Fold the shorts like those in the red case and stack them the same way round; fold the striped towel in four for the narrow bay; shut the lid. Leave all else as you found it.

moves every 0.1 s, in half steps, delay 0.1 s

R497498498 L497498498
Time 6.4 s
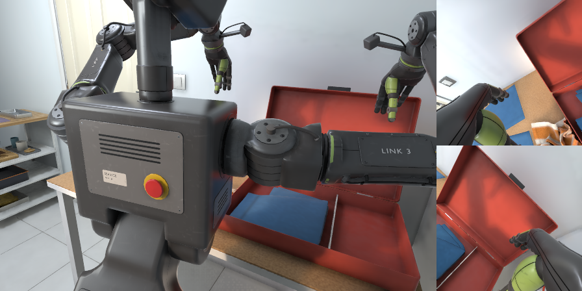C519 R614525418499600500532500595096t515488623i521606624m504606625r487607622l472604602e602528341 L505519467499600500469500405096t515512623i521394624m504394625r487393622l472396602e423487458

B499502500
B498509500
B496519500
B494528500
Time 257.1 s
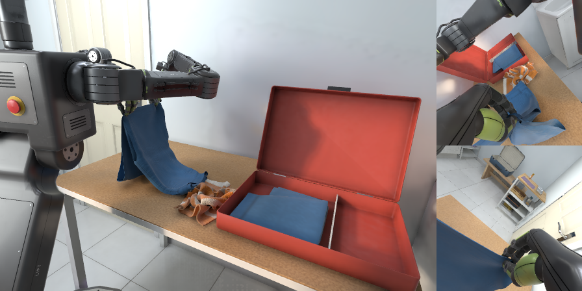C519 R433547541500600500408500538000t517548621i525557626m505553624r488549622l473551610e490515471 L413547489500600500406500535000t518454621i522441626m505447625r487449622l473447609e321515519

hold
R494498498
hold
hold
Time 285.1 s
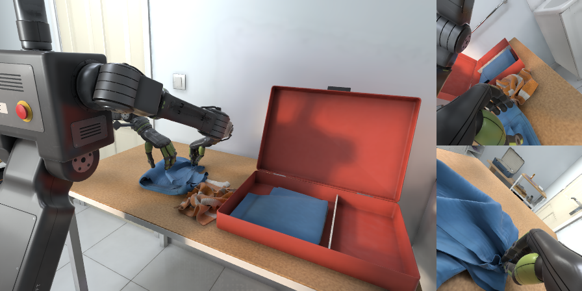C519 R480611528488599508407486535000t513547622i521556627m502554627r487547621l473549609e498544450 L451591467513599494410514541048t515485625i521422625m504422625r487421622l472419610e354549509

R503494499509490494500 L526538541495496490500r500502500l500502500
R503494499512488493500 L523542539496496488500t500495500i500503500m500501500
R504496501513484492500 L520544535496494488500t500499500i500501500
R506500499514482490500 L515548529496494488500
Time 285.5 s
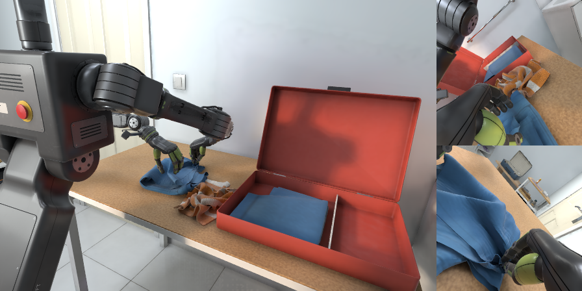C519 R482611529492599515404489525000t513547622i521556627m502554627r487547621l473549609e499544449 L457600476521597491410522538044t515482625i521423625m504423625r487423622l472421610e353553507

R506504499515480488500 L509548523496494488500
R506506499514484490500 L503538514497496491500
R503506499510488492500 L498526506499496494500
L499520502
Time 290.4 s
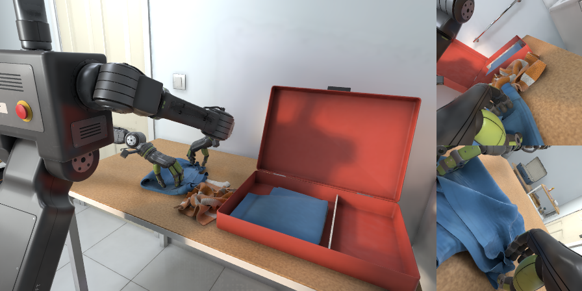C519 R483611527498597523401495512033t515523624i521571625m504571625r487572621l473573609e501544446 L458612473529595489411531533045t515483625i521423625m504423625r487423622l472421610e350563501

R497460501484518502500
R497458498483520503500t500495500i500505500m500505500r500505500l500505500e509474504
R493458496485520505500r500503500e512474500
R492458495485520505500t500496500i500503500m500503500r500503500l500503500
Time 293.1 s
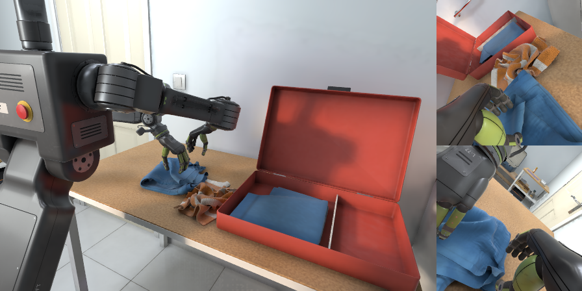C519 R481596525495600502408495538050t515514624i521579625m504579625r487580621l473582609e506535445 L459603488500600500406500535045t515483624i521423625m504423625r487423622l472421610e363548507

hold
hold
hold
R482494502498500499500i500501500 L489494498l500499500
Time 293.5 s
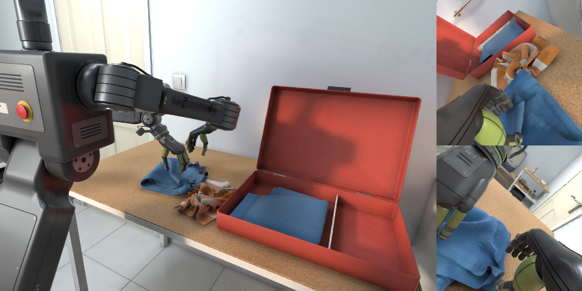C519 R481596525495600502408495538050t515514624i521579625m504579625r487580621l473582609e506535445 L459603488500600499406500535045t515483624i521423625m504423625r487423622l472421610e362549507

R464492508499500497500t500499500m500501500r500501500l500501500 L481492497t500501500i500499500m500499500r500499500
R444492513499500494500 L470488495
R430492516t500498500i500502500m500502500r500502500l500502500 L462488492t500502500i500498500m500498500r500498500l500498500
R421492518498500496500t500499500e476492532 L458490492502500501500
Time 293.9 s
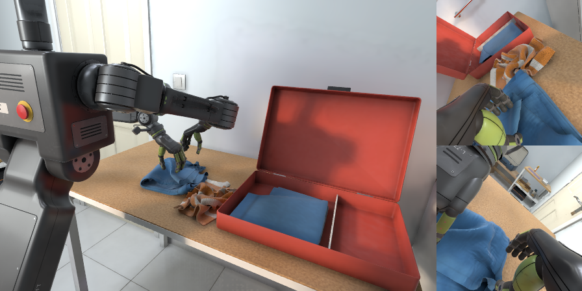C519 R473596527497600501408497538051t515514624i521580625m504580625r487580621l473583609e504535447 L455601487500600500406500535047t515484624i521422625m504422625r487422622l472420610e359548508

R421496515499500494500 L458492492e466492511
R422500513 L459494490500500500500t500501500r500499500e466494509
R425506513 L459498490e463498505
R426518511500500500500 L458504492
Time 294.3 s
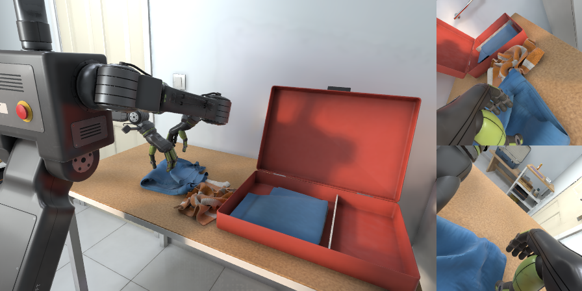C519 R458596531500600500408500538053t515513624i521581625m504581625r487582621l473584609e500534453 L447600486500600500406500535049t515485624i521421625m504421625r487421622l473418610e351547510

R431528507 L459506493
R446528505 L467506493
R465520503 L478504493
R481512500 L489502495
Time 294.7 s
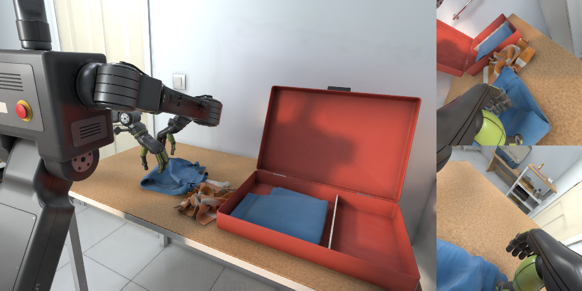C519 R443601533500600500408500538053t515513624i521581625m504581625r487582621l473584609e493537459 L438602484500600500406500535049t515485624i521421625m504421625r487420622l473418610e344548511

hold
R499498497
hold
hold
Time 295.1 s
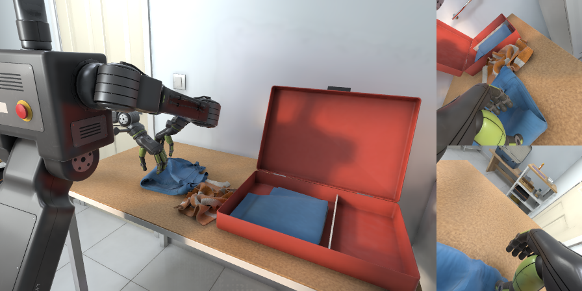C519 R442603533500600500408500538053t515513624i521581625m504581625r487582621l473584609e491538459 L438602484500600500406500535049t515485624i521421625m504421625r487420622l473418610e342548510

hold
hold
L501496498
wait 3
R499500497502500501500 L497500498t500502500i500499500m500499500r500499500l500499500
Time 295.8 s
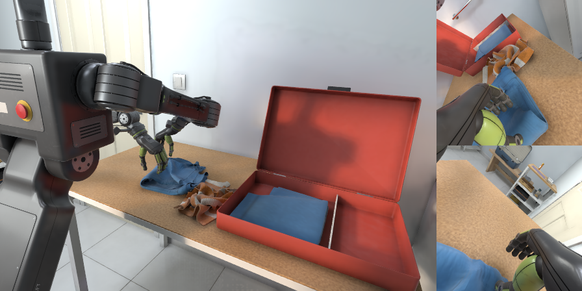C519 R442603533500600500408500538053t515513624i521581625m504581625r487582621l473584609e492538459 L438602484500600500406500535049t515485624i521421625m504421625r487420622l473418610e343548510

R498502499502500504500 L496502499499500497500t500504500i500496500m500496500r500496500l500496500
R500504500503500507500 L494504498498500496500
R500506500503500509500 L492504497499500494500t500505500i500495500m500495500r500495500l500496500
R500506500503500509500 L492506497499500494500
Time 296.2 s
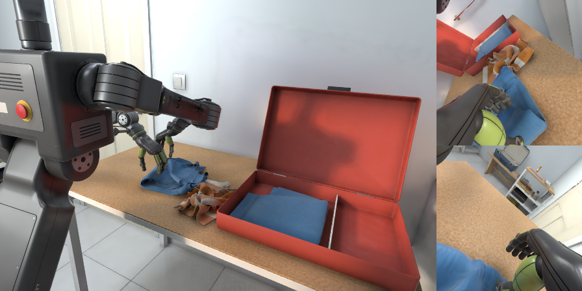C519 R442604534496600502408496538053t515513624i521581625m504581625r487582621l473584609e492539458 L437603484502600499406502535056t515489624i521417625m504417625r487417622l472414610e341549510

R500506500503500509500 L492506497499500494500t500505500i500495500m500495500r500495500l500497499
R500506500505500510500 L492506497499500494500l500497499
R500508500505500510500 L492506497498500496500t500505500i500495500m500495500r500495500l500496499
R500508500503500509500 L492506497498500496500m500497500l500498500
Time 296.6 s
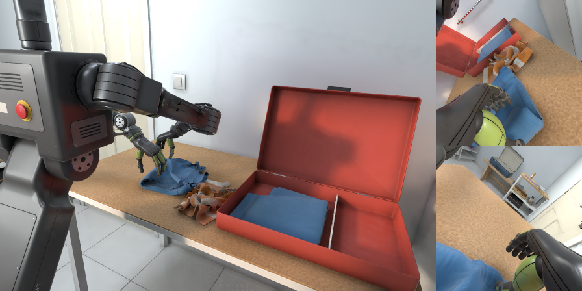C519 R442606534489599505408488538053t515513624i521581625m504581625r487582621l473584609e492543457 L436604484506600498407506535067t515494624i521412625m504412625r487411622l472410609e338550509

R500506500503502509500 L494506498499500494500t500505500i500496500m500496500r500496500l500496499
R500506500505500510500 L494504498499500494500m500497500
R500508500505500510500 L492504497499500494500t500504500i500497500m500497500r500497500l500497499
R498506499503500507500 L492504497498500496500m500498500l500497499
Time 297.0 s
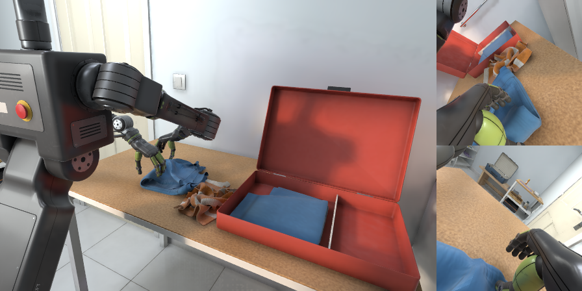C519 R442608535481598508410479538053t515513624i521581625m504581625r487582621l473584609e491547455 L435606484510599497407510535076t515499624i521408626m504407625r487407622l473407608e335552508

R498504499502500504500 L494504498
R498512499502500504500 L498504499
R499522497 L499506497
R499520497 L499508497501500498500
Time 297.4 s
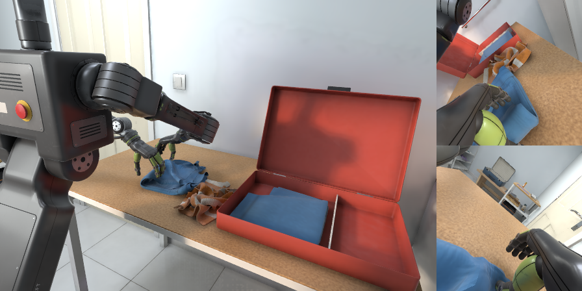C519 R442610535478597510411476537053t515513624i521581625m504581625r487582621l473584609e490550454 L434607483511599496407512535080t514501624i521406626m504406625r487406622l472404607e334553508

R498514499t501499500 L498508499
R501506506 L498508499
R504504512 L498508499
R506502516t499499500 L500508500
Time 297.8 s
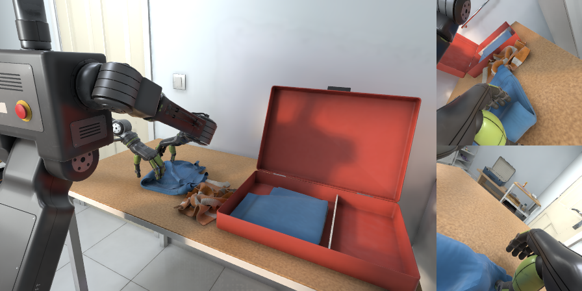C519 R442612536478597509410476537053t517513624i521581625m504581625r487582621l473584609e488551455 L434609483512599496407512535080t514501624i521406626m504406625r487406622l472404607e333554507

R507502519500500500500 L500506500
R509502520t497498500 L499504497
R506498520 L499504497
R507498519t496498500
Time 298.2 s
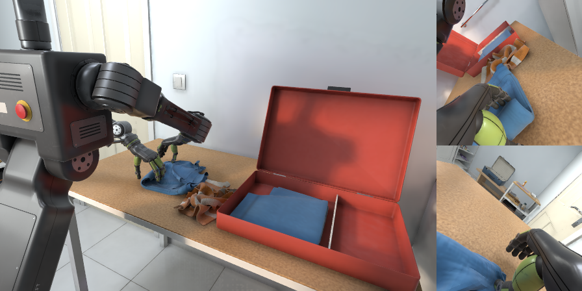C519 R444613540478597509410476538053t518513624i521581625m504581625r487582621l473584609e483551459 L434611483512599496407512535080t514501624i521406626m504406625r487406622l472404607e334555507

R506498516t495498500
R503486509
R500474500t496498500
R497462483e539484485
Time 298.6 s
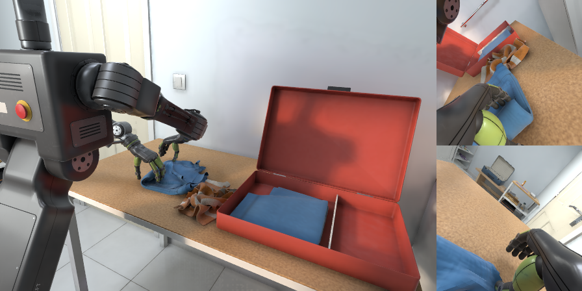C519 R445611543478597509410476538054t514512624i521581625m504581625r487582621l473584609e480549462 L434611483512599496407512535080t514501624i521406626m504406625r487406622l472404607e334555506

R490456467t499500500
R487464454t502501500
R486480448
R491490463
